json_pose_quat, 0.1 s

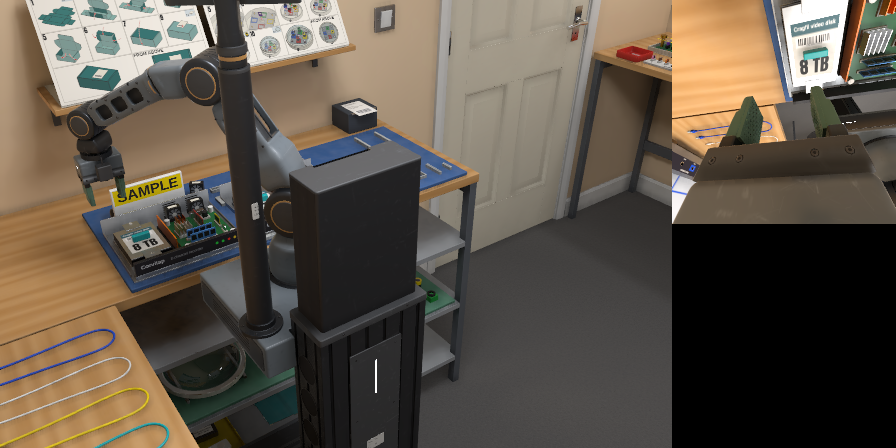R 437 301 1055, 1 0 -100, -1 -100 0, 60. Base. Camera -1031 608 1810, 72 -46 -52, -55 -83 -2
{"arm": {"position": [0.437, 0.301, 1.055], "rotation": [0.000, 1.000, -0.007, 0.004], "gripper": 0.060}, "base": [0.000, 0.000, 0.000]}

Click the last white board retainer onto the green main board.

{"arm": {"position": [0.440, 0.299, 1.054], "rotation": [0.000, 1.000, 0.024, 0.004], "gripper": 0.024}}
